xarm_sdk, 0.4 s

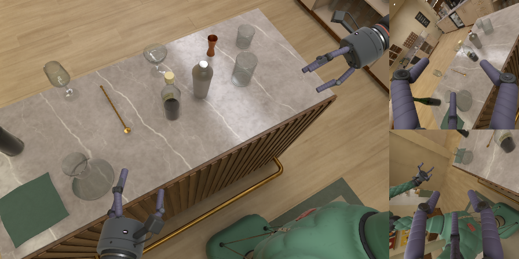R 464 -128 513, 10 88 -46, 80 -34 -49, 63. L 436 369 464, 80 -52 -28, -59 -77 -26, 102. Camera 264 341 1047, 35 -23 -91, -48 -87 4
right.set_servo_cartesian([463.7, -127.6, 512.8, -132.7, -47.7, 27.9])
right.set_gripper_position(524)
left.set_servo_cartesian([436.3, 369.1, 463.9, -137.9, -67.5, -77.5])
left.set_gripper_position(850)

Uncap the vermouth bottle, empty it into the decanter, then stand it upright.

right.set_servo_cartesian([497.7, -78.2, 489.9, -141.3, -31.9, 43.9])
left.set_servo_cartesian([508.8, 309.7, 392.8, -116.8, -62.8, -96.8])
